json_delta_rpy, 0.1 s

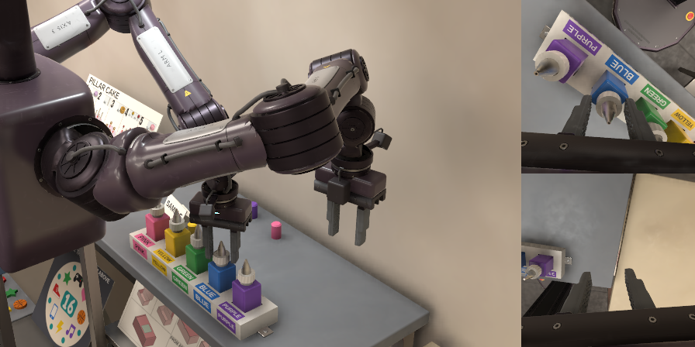R 466 -323 247, 0 0 -100, 23 -97 0, 42. L 383 -71 109, 0 1 -100, -54 84 0, 42. Base. Camera -328 -1072 920, 56 69 -46, 78 -63 0

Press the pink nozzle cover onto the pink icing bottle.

{"left": {"position": {"x": 0.2, "y": 0.2, "z": 4.8}}}
